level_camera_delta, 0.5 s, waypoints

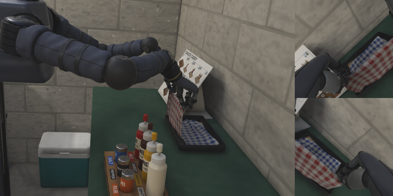R 186 434 1186, 6 100 2, 96 -6 27, 0, tips 15 43 124, 23 49 125, 5 50 127, -10 43 56, -22 42 51. L 150 435 1395, 7 100 0, -100 7 0, 0, tips 15 -43 123, 20 -57 126, 4 -55 124, -12 -50 121, -28 -52 109. Base. Camera 605, 3 33 94, 100 -9 0

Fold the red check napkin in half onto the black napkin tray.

R531521504500499498500t502521491i498491496m500487493r500500500l501500500 L531521504500499498500t502485494i499513495m499503499r500499500l500500500 B500500500
